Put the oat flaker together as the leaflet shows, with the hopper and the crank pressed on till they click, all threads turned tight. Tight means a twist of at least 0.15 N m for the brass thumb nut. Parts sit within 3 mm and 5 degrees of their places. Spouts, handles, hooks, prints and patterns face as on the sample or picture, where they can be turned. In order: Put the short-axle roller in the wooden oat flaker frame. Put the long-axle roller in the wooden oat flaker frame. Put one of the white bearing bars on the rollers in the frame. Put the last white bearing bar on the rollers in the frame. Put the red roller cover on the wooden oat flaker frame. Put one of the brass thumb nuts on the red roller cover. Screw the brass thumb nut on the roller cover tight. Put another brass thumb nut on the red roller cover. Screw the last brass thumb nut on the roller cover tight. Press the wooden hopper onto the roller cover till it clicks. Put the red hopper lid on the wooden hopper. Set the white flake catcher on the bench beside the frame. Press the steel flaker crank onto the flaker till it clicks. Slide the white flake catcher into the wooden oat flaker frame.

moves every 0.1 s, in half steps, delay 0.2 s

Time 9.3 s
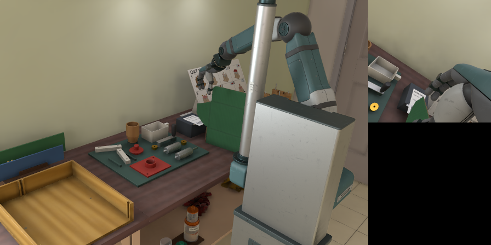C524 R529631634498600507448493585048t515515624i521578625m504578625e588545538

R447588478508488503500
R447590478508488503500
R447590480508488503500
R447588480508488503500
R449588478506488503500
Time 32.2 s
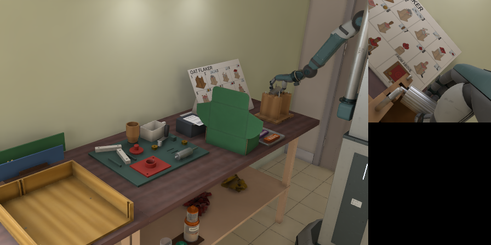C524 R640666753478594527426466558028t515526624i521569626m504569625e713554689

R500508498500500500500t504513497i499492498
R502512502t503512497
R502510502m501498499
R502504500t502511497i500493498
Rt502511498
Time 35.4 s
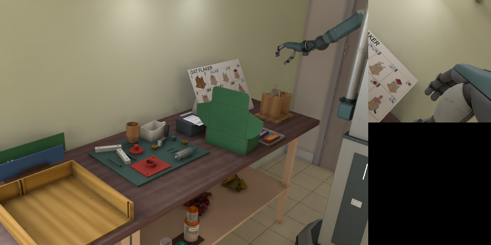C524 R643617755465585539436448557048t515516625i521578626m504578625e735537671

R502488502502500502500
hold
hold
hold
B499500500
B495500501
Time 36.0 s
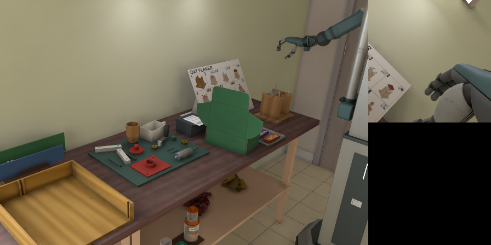C524 R644611756463584541438446556048t515516625i521578626m504578625e737536669

B489500501
B482500501
B476500500
B471500500
B465500501
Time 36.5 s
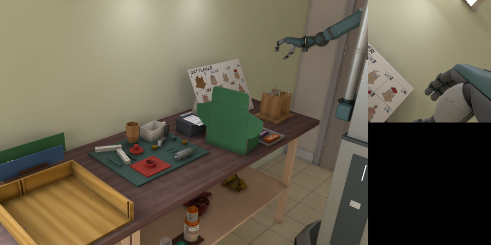C524 R640611752463584540438446556048t515516625i521578626m504578625e734536666

B460500501
B455500502
B451500502
B446500502
B442500502
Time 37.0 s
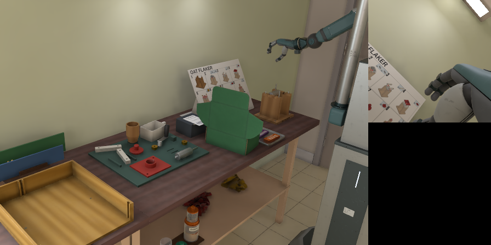C524 R625611736463584540437446556048t515516625i521578626m504578625e720536651

B439500502
B436500502
B433500502
B431500502
B429500502
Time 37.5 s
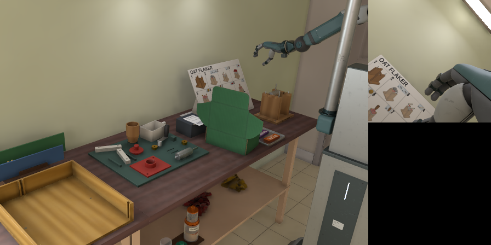C524 R601611711463584540437446555048t515516625i521578626m504578625e698536627

B428500502
B427500502
B427500503
B427500503
B428500502
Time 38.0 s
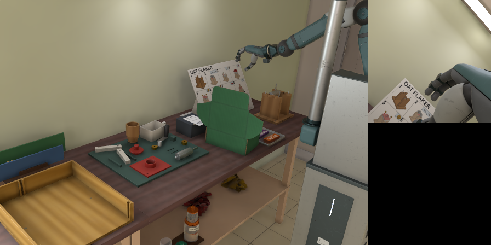C524 R574611681463584540437446555048t515516625i521578626m504578625e672536599

B429500502
B431500502
B433500502
B436500502
B439500502
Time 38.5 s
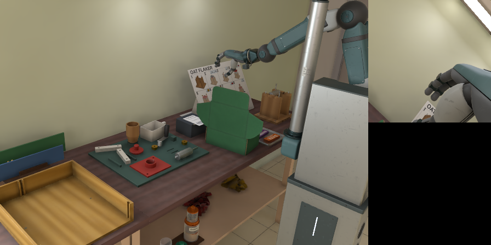C524 R547611652462584540436446554048t515516625i521578626m504578625e645536569

B443499502
B446499502
B451500500
B455500499
B460500501
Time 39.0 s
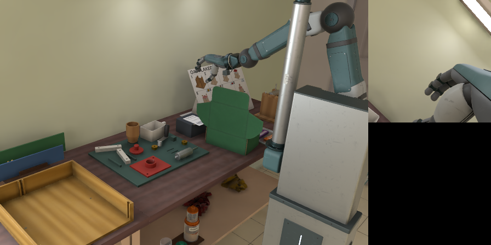C524 R525611627462584539436446554048t515516625i521578626m504578625e623536545

B466500501
B471500501
B477500501
B483500501
B489500500
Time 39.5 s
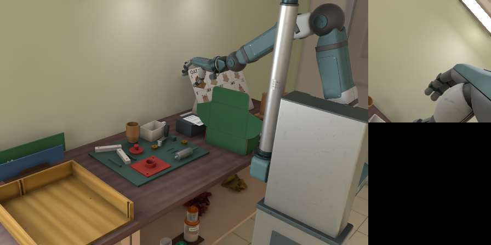C524 R512611612462584539436446554048t515516625i521578626m504578625e609536529

B494500500
hold
hold
R500542502496500497500
R500584504491502493500
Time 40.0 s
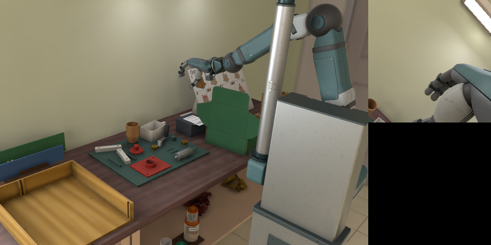C524 R509611609462584539435446554048t515516625i521578626m504578625e605536525

R501602506489502491500
R500602504489502491500
R502600504489502491500
R502600504489502491500
R500600504489502489500
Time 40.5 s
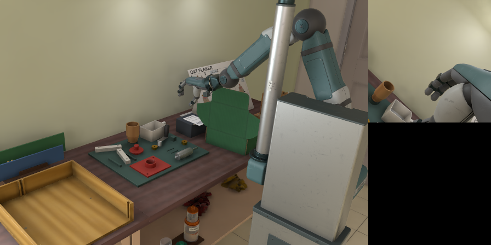C524 R509634610468589532433455559048t515516625i521578626m504578625e597541533

R500600504489502489500
R502600504489502491500
R502598504489502491500
R500598504489502491500
R500596504489502491500
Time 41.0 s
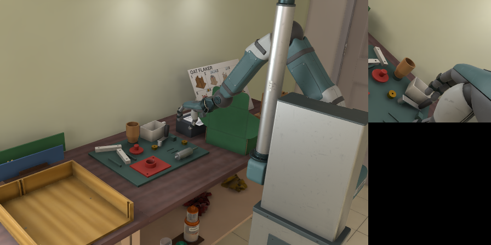C524 R510662611477595523430468564048t515516625i521578626m504578625e586551544

R502582504491502493500
R502562504493502495500
R502538502
R502522500498500498500
R500510500
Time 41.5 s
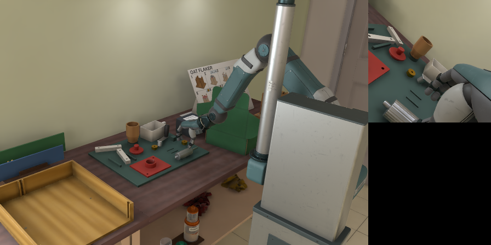C524 R510685611484598515430478568048t515516625i521578626m504578625e576565554

hold
hold
hold
hold
R500520500
R500538498
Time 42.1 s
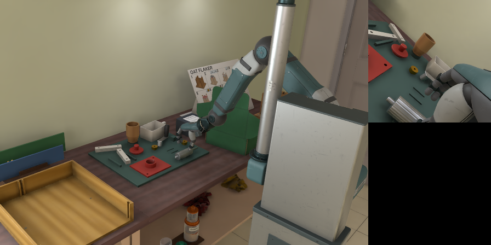C524 R510686611484598514430479568048t515516625i521578626m504578625e576566554

R500544498
R500536500
R502524500
R502514500
R500506500
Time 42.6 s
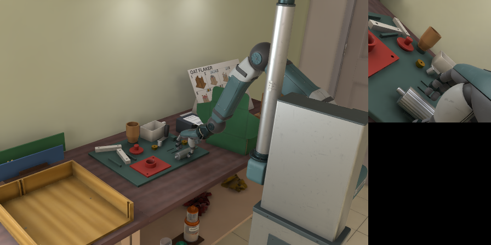C524 R510695611484598514430479568048t515516625i521578626m504578625e573572557

hold
hold
Rt500506500i500493500m500494500
Rt500513500i500487500m500488500
Ri500487500m500488500
Rt500512500i500487500m500488500
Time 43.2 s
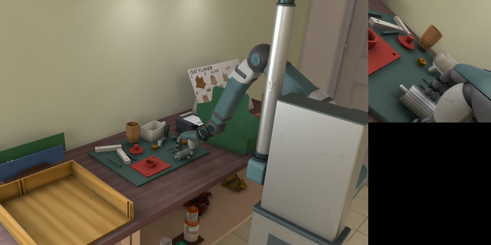C524 R510696611484598514430479568037t515521625i521572626m504573625e572573558

Rt500502499i500497499m500499500
Rt501511497i500493497m500498498
Rt502521493i499489495m500496497
Rt502526492i499485495m500493497
hold
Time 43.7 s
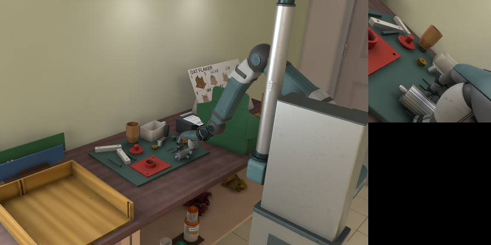C524 R510696611484598514430479568029t515523625i521567625m504568625e572573558

Ri499484496
hold
Ri499483495
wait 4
R502498498
hold
hold
R500498500
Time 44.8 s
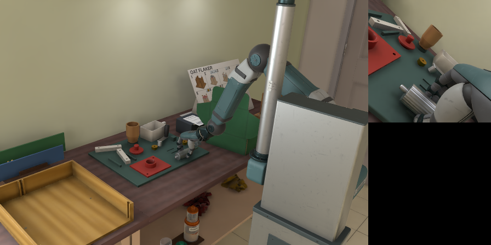C524 R510696611484598514430479568028t515525624i521567626m503568625e572573558

hold
R500484500
R500460500
R500432498502500502500
R503412494505500505500
R505400491507500509500
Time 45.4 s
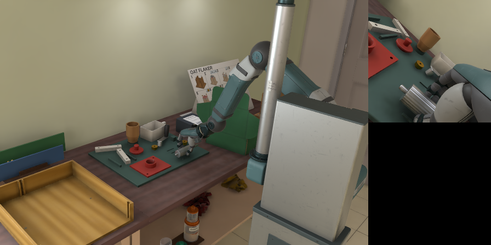C524 R510691611484598514430479568028t515525624i521567626m503568625e573571557

R504394487512498513500
R504390485514498512500
R504390485514498514500
R504390485514498514500
R504390485514498514500
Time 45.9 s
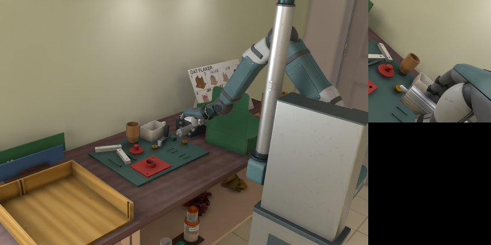C524 R511661608473593524432463564028t515524624i520567626m503568625e586551544

R504390485512498515500
R506390485512498515500
R506390487514498514500
R504390487514498514500
R504402487512498513500
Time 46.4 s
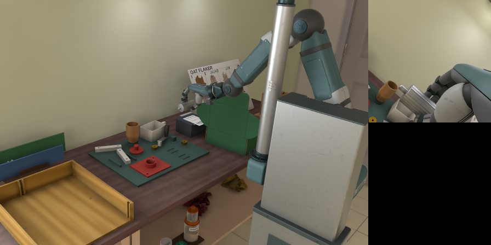C524 R512634605462586534437448558028t515524624i520567626m503568625e597541533

R503422490509500511500
R503446494507500507500
R501464496505500505500
R500480496
hold
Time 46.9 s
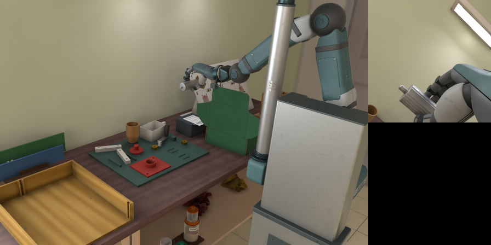C524 R512613603453578541442438552028t515524624i520567626m503568625e607535523

hold
R502498500
hold
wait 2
B503500500
B508500500
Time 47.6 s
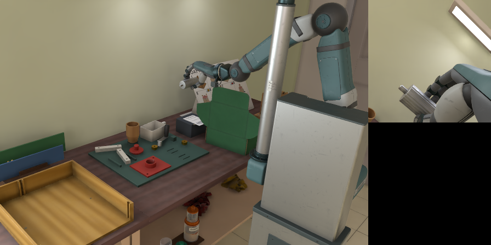C524 R512611603453578542443437552028t515524624i520567626m503568625e608535522

B514500500
B520500499
B526500499
B532500499
B537500499
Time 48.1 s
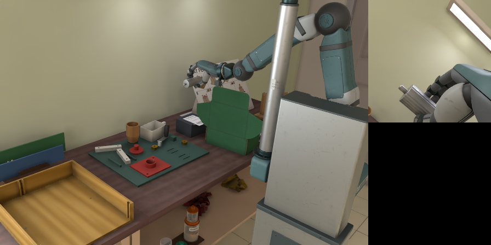C524 R517611608453578542443437552028t515524624i520567626m503568625e612535526

B542500498
B546500498
B551500498
B555500498
B559500498
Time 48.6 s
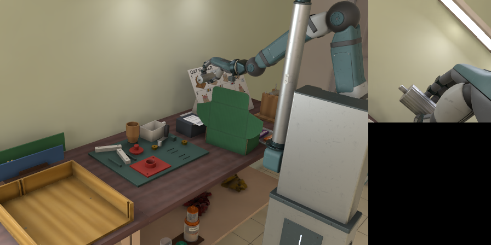C524 R532611626453578542443437552028t515524624i520567626m503568625e626535542

B563500498
B566500498
B568500497
B569500497
B571500497
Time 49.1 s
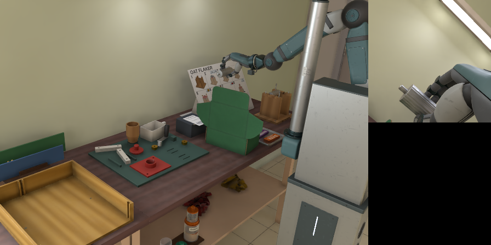C524 R558611655453578542443437553028t515524624i520567626m503568625e653535572

B573500498
B574500498
B573500497
B573500497
B572500497
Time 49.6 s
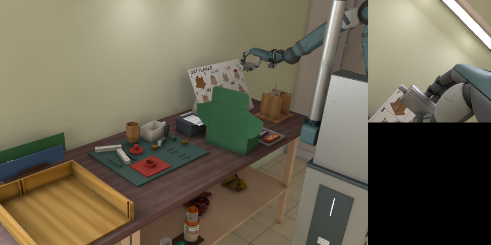C524 R583611682453578543444437553028t515524624i520567626m503568625e675535596

B571500498
B569500498
B567500498
B564499497
B561499497
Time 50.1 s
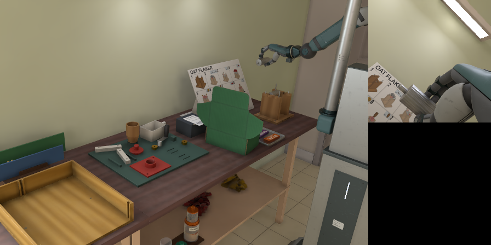C524 R610611711454578543444437554028t515524624i520567626m503568625e701535625

B558500500
B554500501
B549500499
B544500498
B540500499
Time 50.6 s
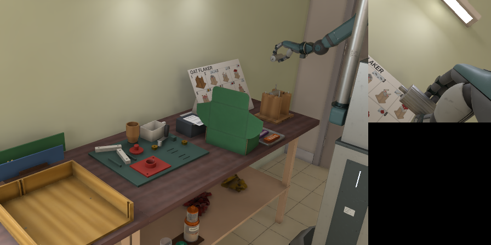C524 R633611735454578543445437554028t515524624i520567626m503568625e724535649

B535500499
B529500499
B523500499
Rt501524493i500484495m501493498 B518500499
B512500499
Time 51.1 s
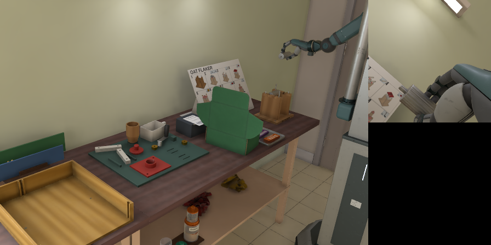C524 R647611750454578544445437555028t515524624i520567626m503568625e738535664

B506500500
hold
hold
hold
hold
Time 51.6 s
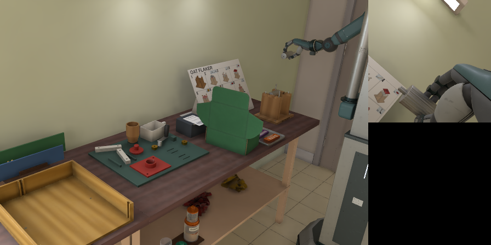C524 R650611753454578544445437555028t514524625i521566625m504568625e743535668

R504534498505500505500
R505570495509500511500t503525492i499485495
R506586497509500511500
R506584497509500511500
R507582495510500513500
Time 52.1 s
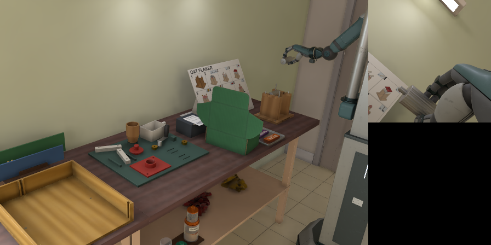C524 R650621753451573547448432552028t514524625i521566625m504568625e738537672

R507580495510500513500
R506566497507500509500
R504550500505500507500
R504530498505500505500
R502516498t504525493
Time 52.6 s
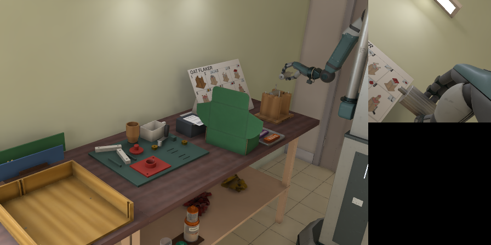C524 R651642752444564553456423547028t514524624i521566625m504567625e723548688

R502506500
hold
hold
hold
R500496498 B496500499
B486500499
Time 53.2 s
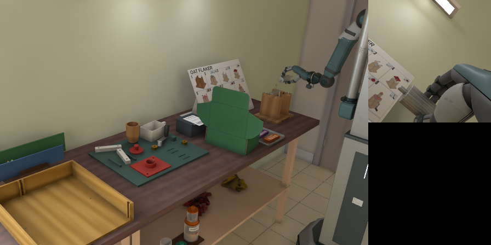C524 R652646752443562554457422545028t515523625i521566625m504567625e719553692

B476500498
B476500498
B486500499
R506498503500500502500t504526492
hold
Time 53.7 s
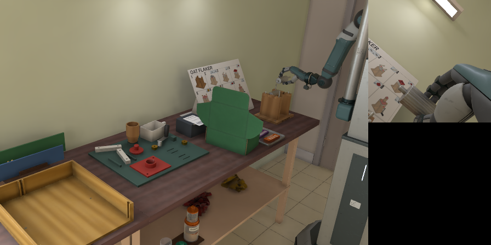C524 R645646746444562554457422545028t515523625i521566625m504567625e713552685

hold
hold
hold
hold
R504532498506500503500
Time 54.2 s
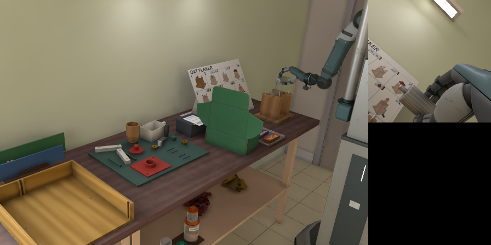C524 R646646746443562554458422545028t516523625i521566625m504567625e713553685

R504562498511500505500
R504566501511500505500
R504548500509500505500
R506528497506500503500
R504516498504500501500
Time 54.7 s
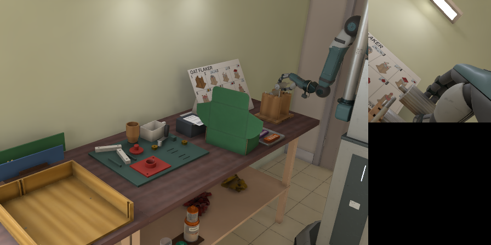C524 R646656746442557558460418541028t516523625i521566625m504567625e706563693

R500506500
R500500500
hold
hold
R502498498
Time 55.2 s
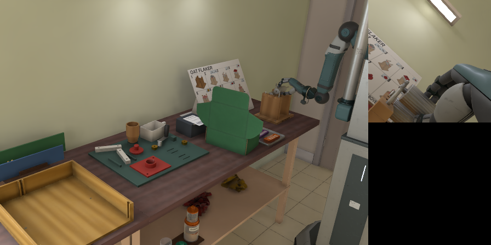C524 R646661746441554560461416538028t516523625i521566625m504567625e703569696

R504502498502500498500
R504508498
R502512500500500500500
R500514500
R500514498t502526492i500486496
R502514498
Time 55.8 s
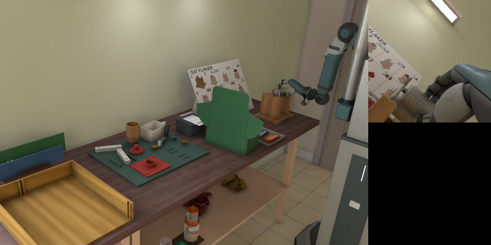C524 R647662746441554560461416538028t516523625i521566625m504567625e702570697

R502516500
R502514500
R502514498
R502508498
hold
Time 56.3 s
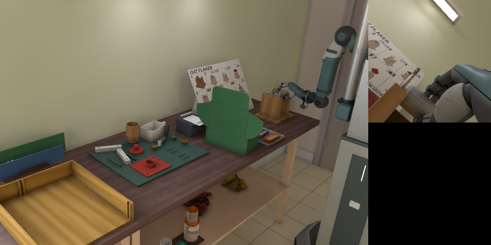C524 R647667746441554560461416538028t516523625i522566625m504567625e700575698

hold
R500498500t501520495i499490497m500495498
Rt500507499i500496499m500498499
Rt500499500i500501500m500501500
R502498498t500497500i500503500m500503500
Rt500496499i500505500m500506500
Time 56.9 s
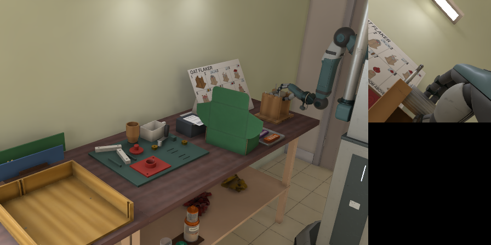C524 R647668746441554560461416538029t516522625i522566625m504567625e699576699

Rt500492499i500511500m500510500
Rt500495500i499509500m500508500
Rt500498500
Ri499501500m500501500
hold
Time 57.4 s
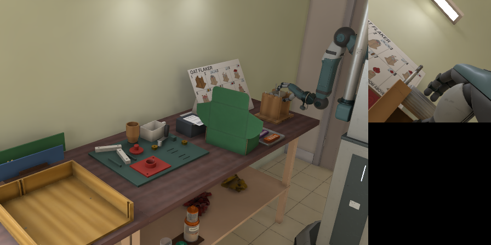C524 R647668746441554560461416538047t515515624i522577626m504577625e699576699

R504498498
R522480481
R542458467498502500500
R553442489494506501500
R554436526490512499500
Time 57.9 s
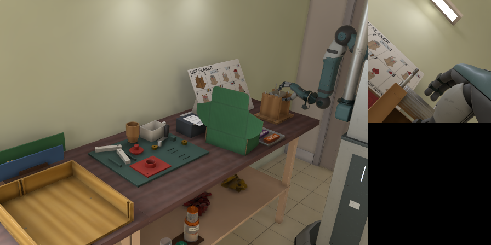C524 R650666744441555560461416538047t515516624i521577626m504577625e700574698

R549436554488516499500
R546436567486518500500
R545436573484518500500t500501500
R547438573484518502500
R547438573486518502500
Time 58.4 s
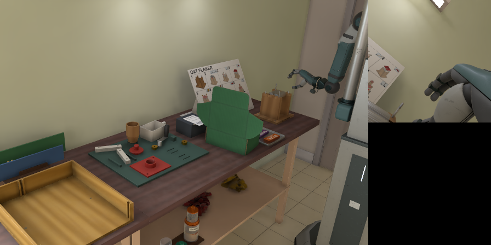C524 R663649754449561560466421551047t515516624i521577626m504577625e715556692

R547436575486518502500
R547436575486518502500
R547438573486516502500
R547438573486516504500
R549438575486516504500
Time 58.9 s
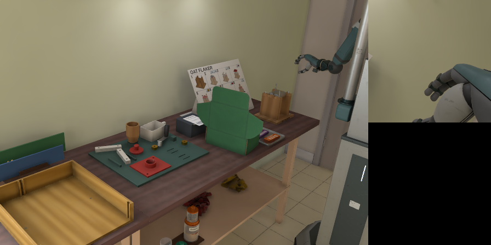C524 R676632774457569558477429567046t516516624i521577626m504577625e731544684

R549438575486516504500
R549438575486516504500
R549438573486516504500
R547440571487514506500
R540448560488512503500
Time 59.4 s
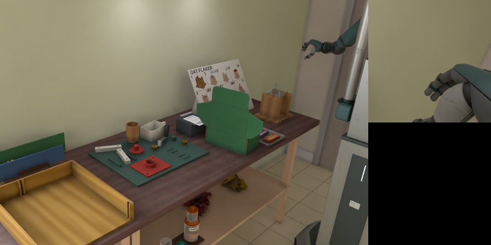C524 R689614795463576554492440579046t516516624i521577626m504577625e740540679

R532462546492510503500
R522474530496506502500
R514486516498504500500
R507494507
hold
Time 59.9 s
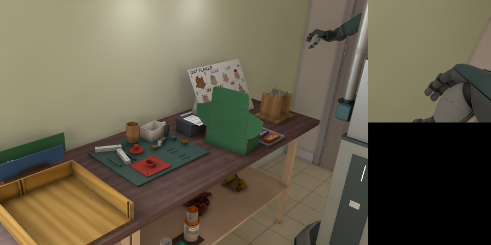C524 R696605806465578551500445584046t516516624i521577626m504577625e741540681

hold
R502500500
hold
hold
R500500500
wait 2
R500500500t500499500i500502500m500499500
Rt500493501i499509501m500491497
Rt500483501i497519501m500475480
Rt500476500i495523499m501468460
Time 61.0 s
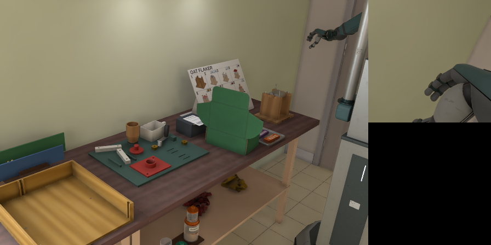C524 R697605807465578551500445584046t516516624i521578626m504577625e742540681

Rt500478498i495519497m502479460
Rm502491473
Rm501499488
Rm500499494
Rm500500496
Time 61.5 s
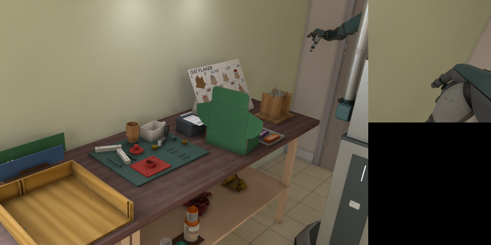C524 R697605807465578551500445584070t515489623i515604624m506544580e741540681

hold
B498500500
B494500500
B489500500
B483500500
